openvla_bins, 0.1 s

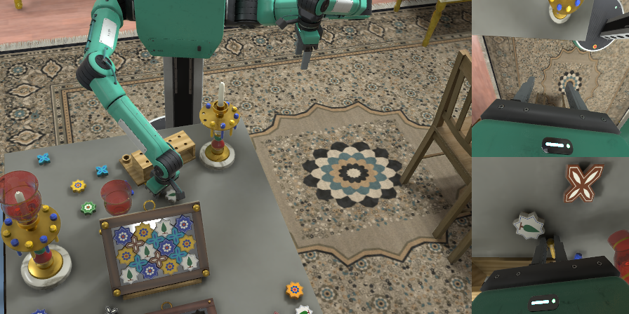R -266 123 1841, -26 49 83, -65 55 -53, 16. L 207 -311 1676, -7 66 74, -15 -74 65, 65. Base. Camera 2298, 7 -66 -75

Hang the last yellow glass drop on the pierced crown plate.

128 125 125 128 128 128 0 128 128 128 128 128 128 151 128 128 128
